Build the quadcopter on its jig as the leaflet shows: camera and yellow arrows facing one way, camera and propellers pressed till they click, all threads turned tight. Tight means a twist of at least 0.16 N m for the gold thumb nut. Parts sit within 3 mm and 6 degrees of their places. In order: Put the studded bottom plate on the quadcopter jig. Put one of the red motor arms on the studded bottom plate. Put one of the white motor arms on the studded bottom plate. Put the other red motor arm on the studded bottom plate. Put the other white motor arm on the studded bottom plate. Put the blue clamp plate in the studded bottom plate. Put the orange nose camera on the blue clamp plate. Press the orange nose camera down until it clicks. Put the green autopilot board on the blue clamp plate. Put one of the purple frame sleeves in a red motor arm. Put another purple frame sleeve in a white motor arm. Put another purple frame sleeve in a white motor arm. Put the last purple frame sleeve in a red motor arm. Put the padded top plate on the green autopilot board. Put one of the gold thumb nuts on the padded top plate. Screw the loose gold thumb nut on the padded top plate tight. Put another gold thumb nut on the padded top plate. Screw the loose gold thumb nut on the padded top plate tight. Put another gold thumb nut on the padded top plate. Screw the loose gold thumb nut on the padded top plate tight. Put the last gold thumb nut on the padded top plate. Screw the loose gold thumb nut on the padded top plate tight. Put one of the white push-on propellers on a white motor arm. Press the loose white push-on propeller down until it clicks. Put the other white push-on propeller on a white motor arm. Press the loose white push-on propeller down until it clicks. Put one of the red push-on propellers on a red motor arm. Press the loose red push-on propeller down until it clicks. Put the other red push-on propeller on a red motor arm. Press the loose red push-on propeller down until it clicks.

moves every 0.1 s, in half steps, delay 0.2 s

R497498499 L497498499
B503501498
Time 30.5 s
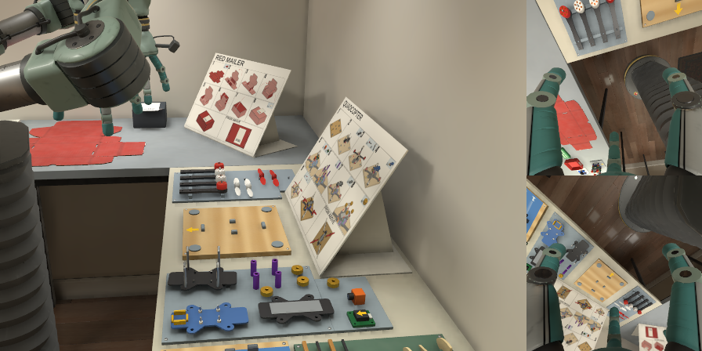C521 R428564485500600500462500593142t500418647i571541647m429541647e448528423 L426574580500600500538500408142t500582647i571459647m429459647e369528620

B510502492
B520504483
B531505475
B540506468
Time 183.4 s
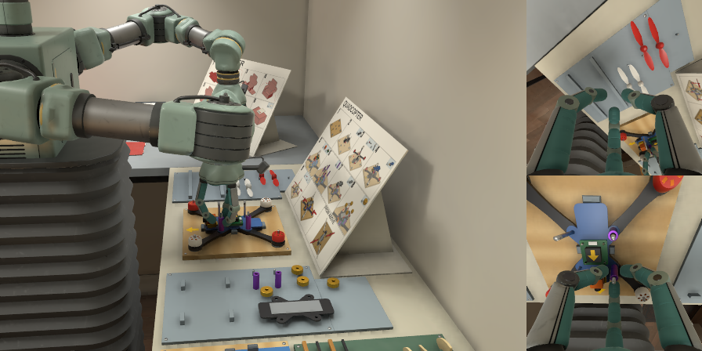C521 R479629517498600500463499407021t500481647i516509647m484509647e483559448 L479609601500600500600500507025t500521647i518490647m482490646e425540646

R547462374
R557482350501500497500
R560502339
R560516339
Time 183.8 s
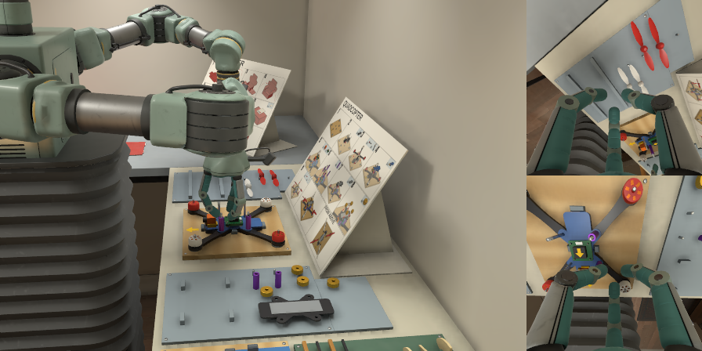C521 R483621507498600500462499407024t500480647i517510647m482510647e481552437 L479609601500600500600500507025t500521647i518490647m482490646e425540646

R558526347
R552532362
R540532389499500498500
R529530420
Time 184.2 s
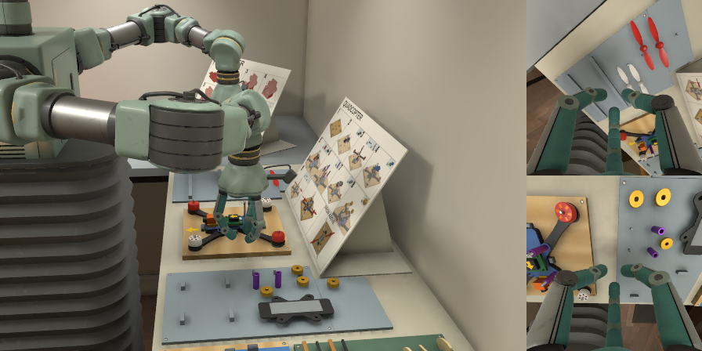C521 R493622483499600501463500407024t500480647i517510647m482510647e473551416 L479609601500600500600500507025t500521647i518490647m482490646e425540646

R516520455
R506510478
hold
hold
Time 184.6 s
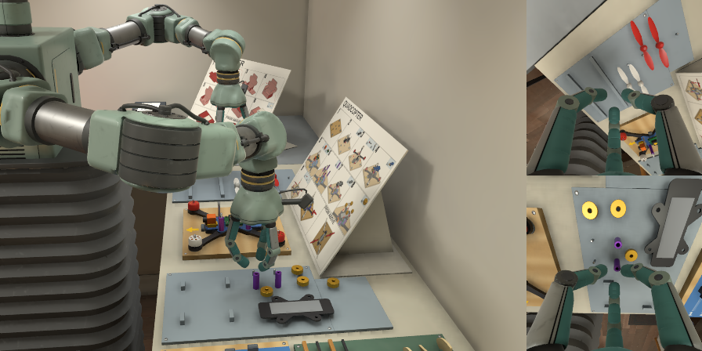C521 R499627468500600501463500407024t500480647i517510647m482510647e467553406 L479609601500600500600500507025t500521647i518490647m482490646e425540646

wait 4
R498496501
hold
hold
R498498501
hold
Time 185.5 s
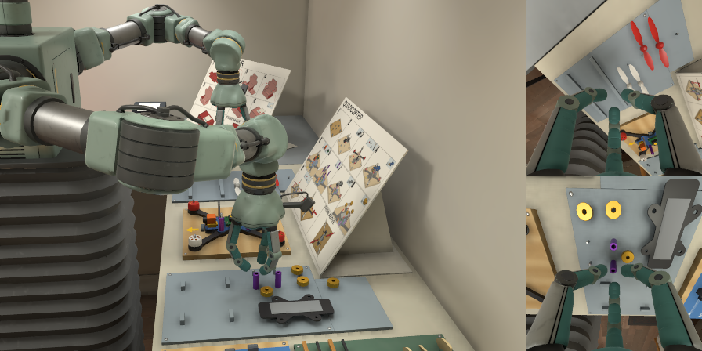C521 R499628467500600500463500407024t500480647i517510647m482510647e466553406 L479609601500600500600500507025t500521647i518490647m482490646e425540646

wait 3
R496510502500502500500
R495522503
R495530503
R494530501
R496520500
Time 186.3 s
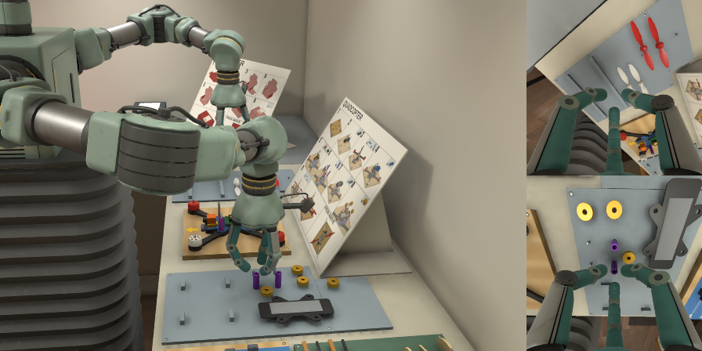C521 R499629467500600500462500408024t500480647i517510647m482510647e467554406 L479609601500600500600500507025t500521647i518490647m482490646e425540646

hold
hold
Rt500504500i497498500m504497500
Rt500505500i496497500m505497500
